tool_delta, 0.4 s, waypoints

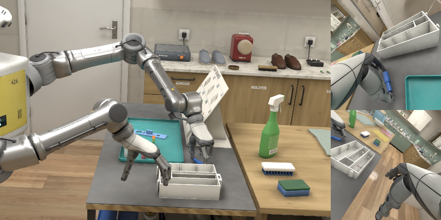R -23 626 1169, 2 100 0, 100 -2 -4, 104, tips 9 -10 133, 25 112 135, 7 113 135, -11 113 131. L 172 742 1537, 0 100 2, -53 -2 85, 47, tips 11 -7 134, 17 -93 135, 7 -47 80, -11 -43 71. Base. Camera 760, 2 33 94, 100 -6 0

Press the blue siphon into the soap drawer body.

R500499499t500500500i500500500r500500500 L500500474500500500501t500500500i500498500m500500500r500500500 B500500500
